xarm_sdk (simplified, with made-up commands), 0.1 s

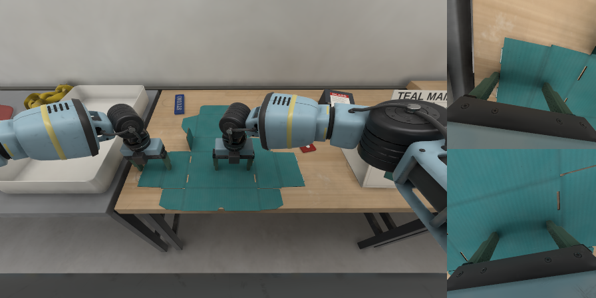R 528 -32 815, 0 0 -100, 0 -100 0, 100. L 526 239 815, 0 -5 -100, 0 -100 5, 91. Base. Head 0 50. Camera 184 0 1318, 64 0 -77, 0 -100 0
right.set_servo_cartesian([527.7, -31.8, 814.8, -180.0, 0.1, -0.1])
right.set_gripper_position(773)
left.set_servo_cartesian([526.4, 239.1, 815.0, 176.9, -0.1, 0.1])
left.set_gripper_position(701)
base.move(0.0, 0.0, 0.0)
head.move(0.0, 50.0)

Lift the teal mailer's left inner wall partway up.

right.set_servo_cartesian([527.7, -31.7, 804.9, -179.7, 0.4, 0.0])
left.set_servo_cartesian([527.4, 234.2, 814.5, 176.2, -0.1, 0.0])
left.set_gripper_position(699)
base.move(0.0, -0.2, 0.0)
